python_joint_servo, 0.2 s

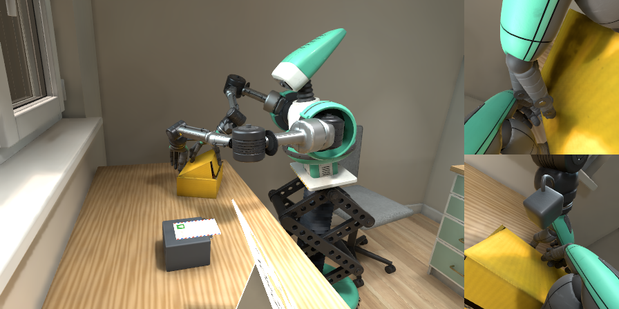R joints 125 24 -108 122 63 -84 110, 470 -3 107, 6 -1 -100, 99 -16 6, 96, tips 15 -12 123, 21 103 125, 3 100 125, -13 105 122, -28 98 106. L joints 100 27 -92 79 113 -56 -50, 569 -18 61, 8 -1 -100, 4 100 -1, 31, tips 15 -24 124, 21 -70 126, 4 -70 125, -12 -71 121, -27 -72 109. Torso joints 165. Base. Camera 467 1101 495, -9 -95 -31, -100 8 5
right.servo_j([2.177, 0.425, -1.887, 2.123, 1.096, -1.463, 1.920])
right.gripper.move(0.096)
right.move_thumb(0.015, -0.012, 0.123)
right.move_index(0.021, 0.103, 0.125)
right.move_middle(0.003, 0.100, 0.125)
right.move_ring(-0.013, 0.105, 0.122)
right.move_little(-0.028, 0.098, 0.106)
left.servo_j([1.751, 0.472, -1.608, 1.375, 1.969, -0.980, -0.876])
left.gripper.move(0.031)
left.move_thumb(0.015, -0.024, 0.124)
left.move_index(0.021, -0.070, 0.126)
left.move_middle(0.004, -0.070, 0.125)
left.move_ring(-0.012, -0.071, 0.121)
left.move_little(-0.027, -0.072, 0.109)
torso.move(0.165)
base.move(0.000, 0.000, 0.000)

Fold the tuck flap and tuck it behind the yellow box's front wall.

right.servo_j([2.172, 0.413, -1.910, 2.138, 1.046, -1.474, 1.955])
right.gripper.move(0.083)
right.move_thumb(0.015, -0.006, 0.124)
right.move_index(0.021, 0.103, 0.126)
right.move_middle(0.004, 0.100, 0.125)
left.servo_j([1.750, 0.474, -1.610, 1.380, 1.966, -0.975, -0.870])
left.move_thumb(0.019, -0.023, 0.125)
left.move_ring(-0.012, -0.070, 0.121)
left.move_little(-0.027, -0.073, 0.109)
